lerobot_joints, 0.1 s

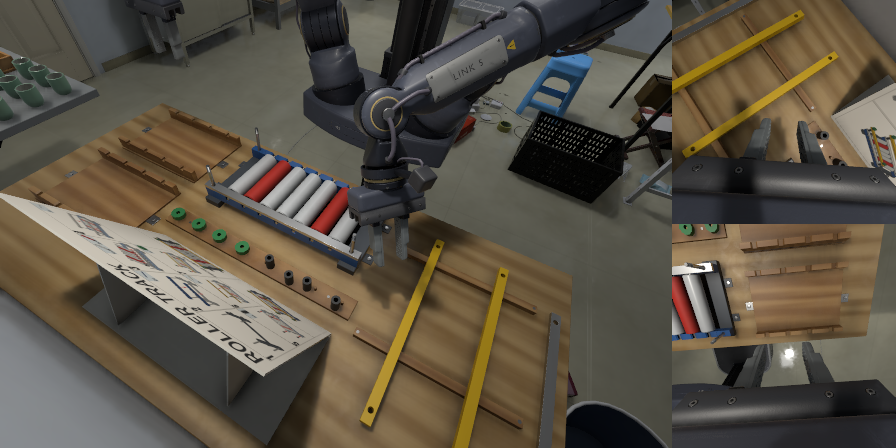R joints -22 15 -45 89 -9 74 -21, 423 -383 1062, 0 0 -100, 3 -100 0, 45. L joints 14 43 34 93 -81 70 105, 572 240 948, 32 40 -86, 78 -62 0, 32. Torso joints 506. Camera 878 279 1372, -57 -27 -77, -50 86 7
{"right_j1.pos": -21.7, "right_j2.pos": 14.5, "right_j3.pos": -44.6, "right_j4.pos": 88.8, "right_j5.pos": -8.8, "right_j6.pos": 73.5, "right_j7.pos": -20.8, "right_grip.pos": 41, "left_j1.pos": 13.5, "left_j2.pos": 43.0, "left_j3.pos": 34.4, "left_j4.pos": 92.7, "left_j5.pos": -80.7, "left_j6.pos": 70.1, "left_j7.pos": 105.5, "left_grip.pos": 29, "t1.pos": 506.0}

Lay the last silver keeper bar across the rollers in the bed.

{"right_j1.pos": -21.7, "right_j2.pos": 14.5, "right_j3.pos": -44.6, "right_j4.pos": 88.8, "right_j5.pos": -8.8, "right_j6.pos": 73.5, "right_j7.pos": -20.8, "right_grip.pos": 41, "left_j1.pos": 22.8, "left_j2.pos": 39.6, "left_j3.pos": 34.8, "left_j4.pos": 95.8, "left_j5.pos": -83.8, "left_j6.pos": 59.6, "left_j7.pos": 93.4, "left_grip.pos": 29, "t1.pos": 506.0}
